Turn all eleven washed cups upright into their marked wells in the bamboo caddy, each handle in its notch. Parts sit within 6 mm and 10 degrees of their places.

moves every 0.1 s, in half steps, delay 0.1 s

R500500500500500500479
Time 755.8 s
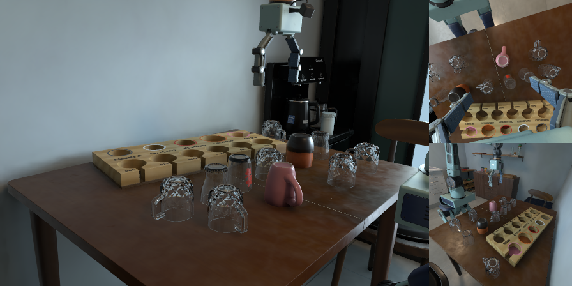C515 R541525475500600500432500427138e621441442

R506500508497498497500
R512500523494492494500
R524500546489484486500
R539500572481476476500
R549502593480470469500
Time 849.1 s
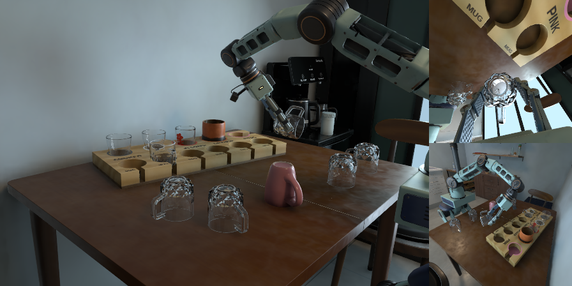C515 R560566543564577507487502599073e563486470

R498562453504484473500
R497550469503490483500
R498532482501494490500
R500514492500498494500
hold
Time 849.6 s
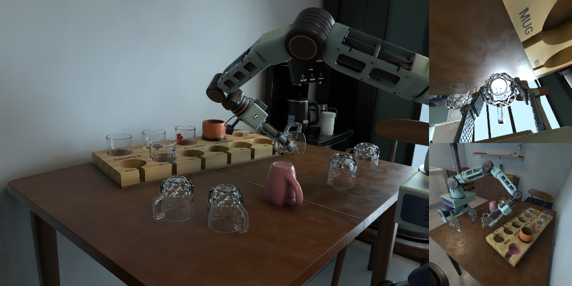C515 R560579533576563517476503597073e554496458

hold
hold
hold
R500504500
R500512500
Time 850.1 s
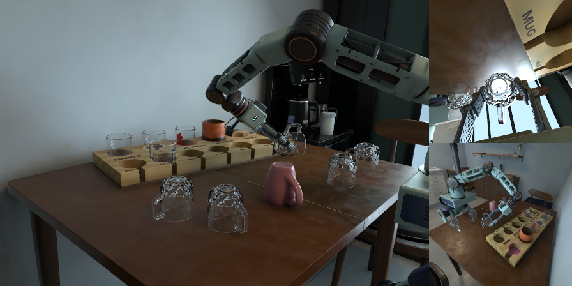C515 R559579533576562517476503597073e553497458

R500522500
R500528500
R500528500
R499524499
R499514499
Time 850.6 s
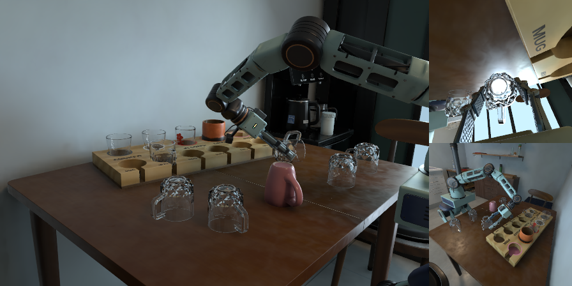C515 R560585533577562517476503597073e552501459

R500508500501500501510
R500504500501500501507
R500500500500500500500
hold
hold
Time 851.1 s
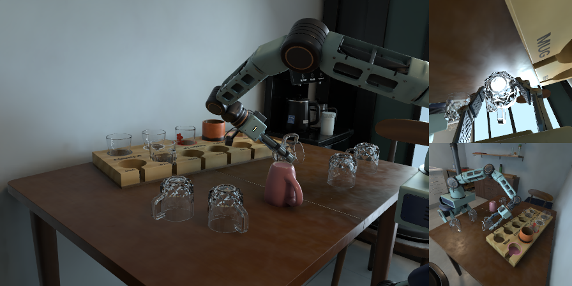C515 R560587533576562517477502597081e552502459

R501502499499500507500
R503502500496500516500
R507500501492500528500
R510500501490500541500
R511500503489502548500
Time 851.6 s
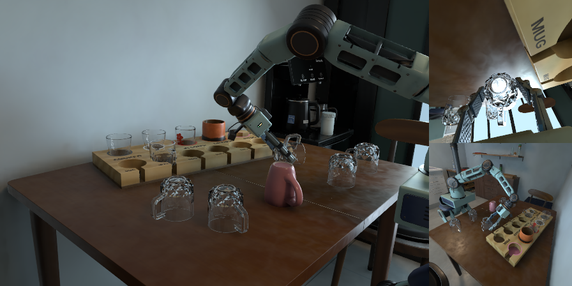C515 R561588533565574514476503597081e555494459

R511500503489502551500
R511502503488500552500
R511500503488500552500
R511500503488502552500
R511498503486502551500
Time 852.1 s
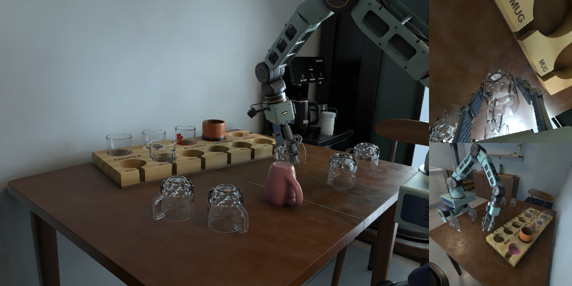C515 R564588534523597504476502597081e574470465

R511498503486500551500
R511500503489500551500
R511498503488502552500
R511498503488500552500
R513498504488500552500
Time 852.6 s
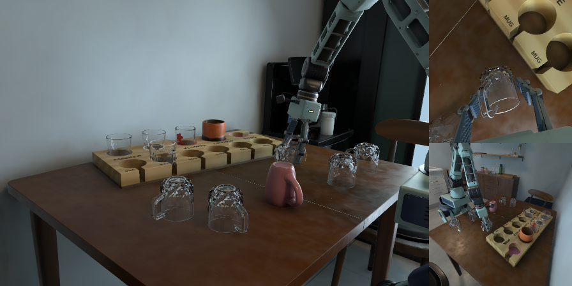C515 R566588535475597493476501597081e599459478

R511498503488500550500
R509498503489500543500
R506498503490500535500
R504498501495500526500
R503500500497500514500
